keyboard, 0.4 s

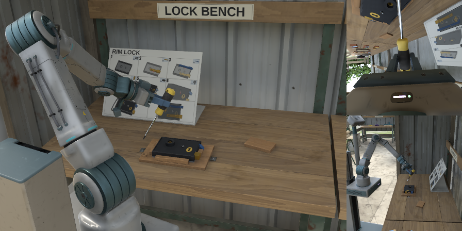R -59 560 1250, 79 50 36, -42 0 91, 33. Base. Camera 754, -2 44 90, 100 5 0

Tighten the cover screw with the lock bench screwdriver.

> d42 r18 s36 i7 e11 l22 x10
